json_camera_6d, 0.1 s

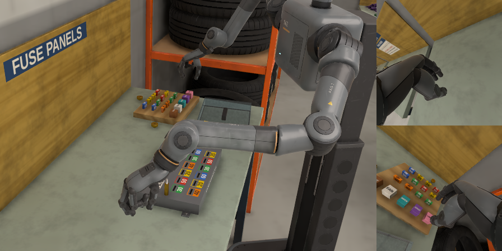R 6 -232 2019, -6 89 46, -96 -17 20, 46, tips 17 16 124, 26 78 125, 6 79 125, -13 40 67. L -123 207 1112, -4 89 45, 94 -12 32, 30, tips 17 -24 124, 26 -70 125, 6 -70 124, -13 -40 67. Base. Camera 872, 5 -88 -46
{"right": {"position": [0.006, -0.232, 2.019], "rotation": [-0.259, 0.429, -0.866, -0.964, -0.171, 0.203], "gripper": 0.046, "thumb": [0.017, 0.016, 0.124], "index": [0.026, 0.078, 0.125], "middle": [0.006, 0.079, 0.125], "ring": [-0.013, 0.040, 0.067]}, "left": {"position": [-0.123, 0.207, 1.112], "rotation": [-0.345, -0.437, 0.831, 0.938, -0.123, 0.324], "gripper": 0.030, "thumb": [0.017, -0.024, 0.124], "index": [0.026, -0.070, 0.125], "middle": [0.006, -0.070, 0.124], "ring": [-0.013, -0.040, 0.067]}, "base": [0.000, 0.000, 0.000]}

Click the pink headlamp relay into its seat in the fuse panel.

{"right": {"position": [0.008, -0.211, 2.036], "rotation": [-0.284, 0.424, -0.860, -0.957, -0.182, 0.226], "gripper": 0.047, "thumb": [0.017, 0.016, 0.124], "index": [0.027, 0.078, 0.125], "middle": [0.006, 0.079, 0.124], "ring": [-0.013, 0.040, 0.068]}, "left": {"position": [-0.123, 0.207, 1.112], "rotation": [-0.345, -0.437, 0.831, 0.938, -0.123, 0.324], "gripper": 0.031, "thumb": [0.017, -0.023, 0.124], "index": [0.025, -0.071, 0.125], "middle": [0.006, -0.070, 0.124], "ring": [-0.013, -0.040, 0.067]}, "base": [0.000, 0.000, 0.000]}
